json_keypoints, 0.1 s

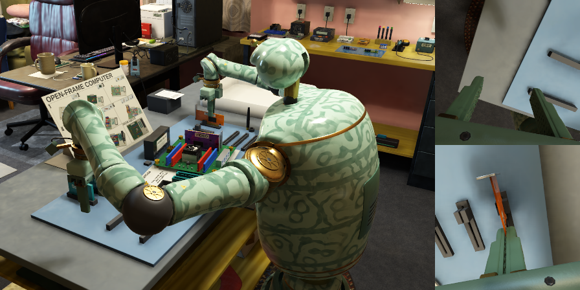R 598 -444 891, 0 1 -100, -1 -100 -1, 1. L 442 421 1002, 0 0 -100, 17 -99 0, 63. Base. Camera -240 1085 1595, 42 -80 -44, -88 -47 2
{"right": {"points": [598.7, -444.8, 1010.8, 598.3, -433.9, 890.9, 598.2, -454.4, 890.8]}, "left": {"points": [442.2, 420.6, 1122.2, 449.1, 379.5, 1002.2, 435.3, 461.7, 1002.2]}, "base": [0.0, 0.0, 0.000]}

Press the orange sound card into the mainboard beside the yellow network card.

{"right": {"points": [597.9, -443.1, 1042.3, 597.2, -432.3, 922.3, 597.8, -452.8, 922.2]}, "left": {"points": [441.6, 420.8, 1122.6, 448.7, 379.7, 1002.6, 434.9, 461.9, 1002.6]}}
